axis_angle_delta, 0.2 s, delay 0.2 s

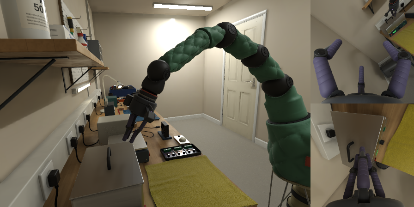R 593 -639 207, 32 -35 -88, -93 7 -37, 17. L 467 10 467, 60 -79 -7, -77 -56 -29, 102. Camera 975 -298 428, -84 -50 -21, -51 86 -4

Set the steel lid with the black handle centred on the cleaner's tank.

right position: -4.7 0.6 -6.6; rotation: 0.31 -0.49 -0.82 20.5; gripper: 0.9
left position: 0.1 0.0 0.0
